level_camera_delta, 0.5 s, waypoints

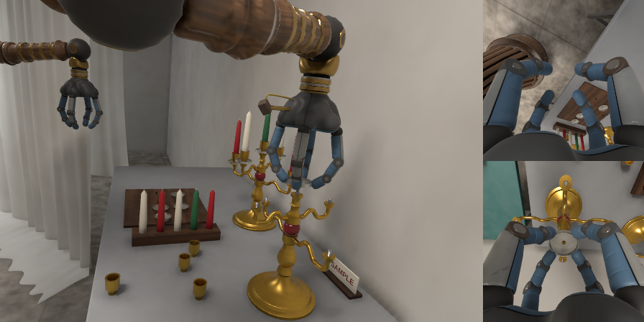R 146 172 611, 0 100 0, 35 0 94, 48, tips 0 -32 179, 33 0 179, 0 36 179, -35 0 178. L -630 209 1193, 0 100 0, -5 0 100, 59, tips 0 40 179, 39 0 179, 0 -39 179, -39 0 179. Camera 468, 3 24 97, 99 -11 0

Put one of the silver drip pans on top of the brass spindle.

R500516500501501501486t500513494i481500491m500481492r516500493 L500500500500500500499t500501500i500500500m500500500r500500500
